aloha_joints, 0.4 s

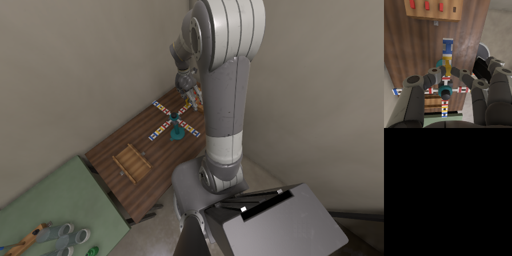R joints 1 17 -2 109 -21 67 131, 530 -38 281, -7 -4 -100, -88 -47 8, 7, tips 0 -16 175, 30 95 176, 0 15 177, -30 94 176. Torso joints 757. Base. Camera 3 133 869, 47 -18 -86, -36 -93 0
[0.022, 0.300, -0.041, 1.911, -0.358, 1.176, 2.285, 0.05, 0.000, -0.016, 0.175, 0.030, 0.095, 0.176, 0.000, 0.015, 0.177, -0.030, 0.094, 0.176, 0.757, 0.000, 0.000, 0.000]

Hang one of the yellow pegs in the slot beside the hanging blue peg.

[0.050, 0.345, -0.008, 1.945, -0.341, 1.081, 2.331, 0.00, 0.000, 0.005, 0.165, 0.030, 0.095, 0.176, 0.000, -0.016, 0.161, -0.030, 0.094, 0.176, 0.756, 0.000, 0.000, 0.000]
